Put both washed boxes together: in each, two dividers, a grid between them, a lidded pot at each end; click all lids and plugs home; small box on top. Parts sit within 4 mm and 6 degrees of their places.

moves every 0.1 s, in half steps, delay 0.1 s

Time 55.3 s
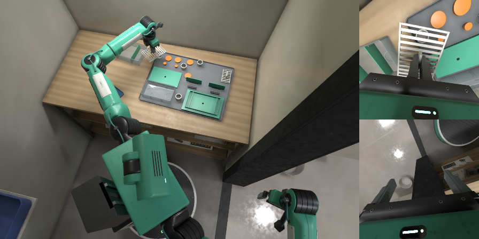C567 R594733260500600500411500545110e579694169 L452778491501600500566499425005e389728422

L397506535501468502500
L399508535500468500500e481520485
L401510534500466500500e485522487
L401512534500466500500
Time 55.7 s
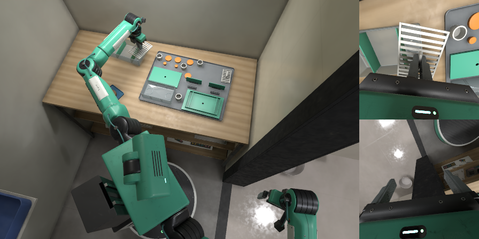C567 R594733260500600500411500545110e579694169 L434779498500600500581500441005e385731420

L406514531501470502500
L425520524501476502500
L448522517501484502500
L473514509
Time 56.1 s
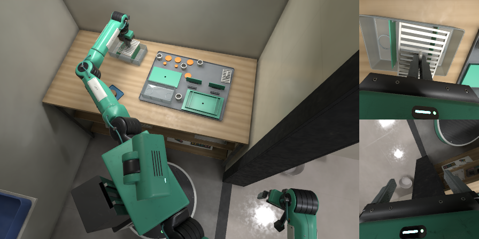C567 R594733260500600500411500545110e579694169 L414783505500600499592500460005e383733418

L492504502502498499500
hold
L499498498500500500500
hold
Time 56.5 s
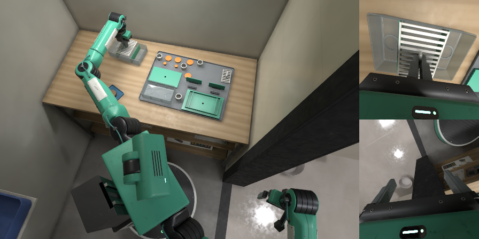C567 R594733260500600500411500545110e579694169 L411785506500600500593500463005e383733418

hold
L501502497
L501504497
L501508497
